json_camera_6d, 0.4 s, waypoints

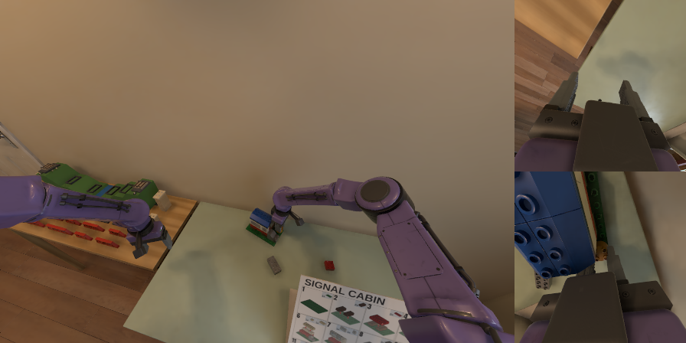R 107 259 807, 0 76 65, 56 -55 63, 25. L -370 279 637, 0 76 65, 98 -13 15, 73. Base. Camera 769, 0 -76 -65
{"right": {"position": [0.107, 0.259, 0.807], "rotation": [-0.831, -0.361, 0.423, 0.556, -0.545, 0.627], "gripper": 0.025}, "left": {"position": [-0.370, 0.279, 0.637], "rotation": [-0.203, -0.639, 0.742, 0.979, -0.132, 0.155], "gripper": 0.073}, "base": [0.000, 0.000, 0.000]}

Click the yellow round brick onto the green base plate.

{"right": {"position": [0.106, 0.265, 0.812], "rotation": [-0.830, -0.363, 0.423, 0.557, -0.546, 0.626], "gripper": 0.000}, "left": {"position": [-0.370, 0.279, 0.637], "rotation": [-0.203, -0.639, 0.741, 0.979, -0.132, 0.155], "gripper": 0.073}, "base": [0.000, 0.000, 0.000]}
